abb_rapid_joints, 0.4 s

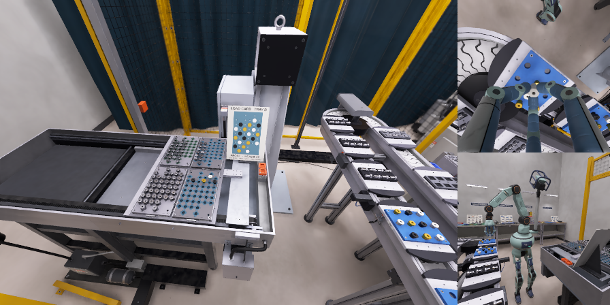R joints 78 18 116 8 45 -87, 87 -415 85, 0 0 -100, 100 6 0, 12, tips 0 -14 145, 12 7 145, -13 7 145. Torso joints 302. Base. Camera 54 211 626, 75 1 -66, 2 -100 0
MoveAbsJ [77.8,17.7,116.4,8.3,44.9,-86.9], vmax, fine, tool0;
g_MoveTo 12.2;
Set_thumb [0.0,-13.9,145.1];
Set_index [11.6,7.2,145.1];
Set_middle [-13.1,6.6,145.0];
Set_torso [301.9];
Set_base [0.0,0.0,0.0];

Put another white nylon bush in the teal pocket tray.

MoveAbsJ [64.8,11.2,122.3,7.5,44.4,-79.2], vmax, fine, tool0;
g_MoveTo 0.0;
Set_thumb [0.0,3.2,135.6];
Set_index [-11.2,-6.7,129.2];
Set_middle [10.1,-5.4,128.7];
Set_base [0.1,-0.1,0.0];
